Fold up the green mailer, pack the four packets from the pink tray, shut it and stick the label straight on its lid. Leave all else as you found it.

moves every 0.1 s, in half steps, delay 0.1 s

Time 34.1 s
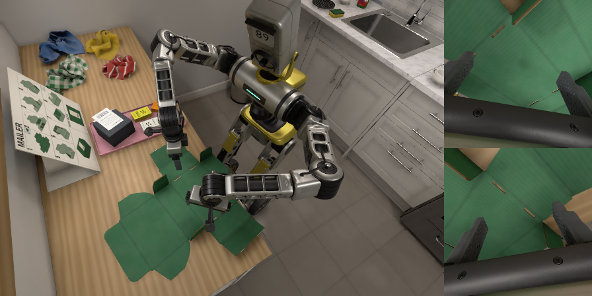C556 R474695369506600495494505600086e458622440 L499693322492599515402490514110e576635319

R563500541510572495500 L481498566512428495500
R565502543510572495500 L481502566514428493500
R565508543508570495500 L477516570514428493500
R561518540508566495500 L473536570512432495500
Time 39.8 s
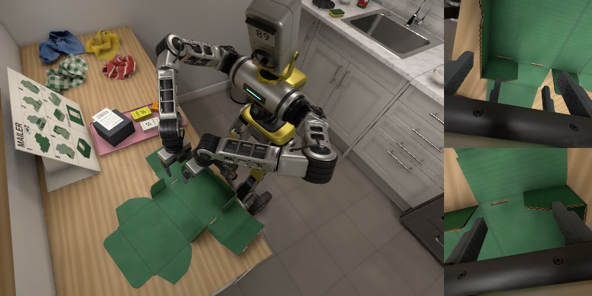C556 R473701362507600496571498571086e464621431 L492691353483597517429500429110e569626324

L513568513504500498500
L496590498506502496500
L487594489506502494500
L485584485
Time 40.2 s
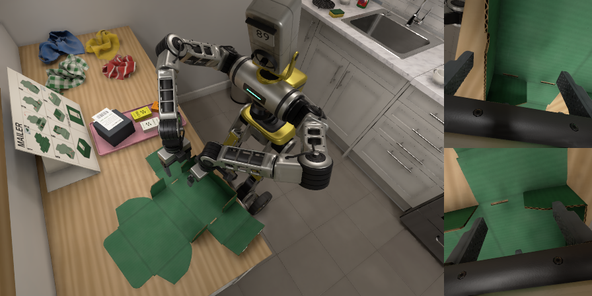C556 R473701362507600496571498571086e464621431 L494706356485597520429503430110e568630322

L489566489
L496544496
L500524500500500500500
R498506498
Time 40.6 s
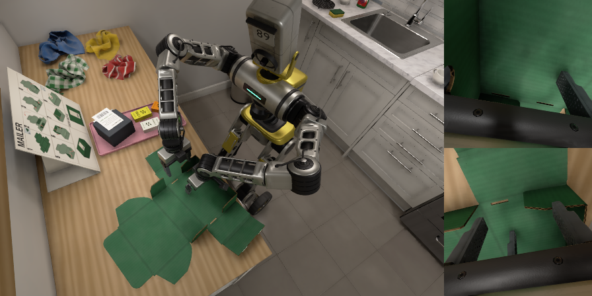C556 R473701362506600496571499571086e464621431 L492716354485597520429503430110e564637322

R498486498
R491464493
R463462465496500504500
R437478435494500506500
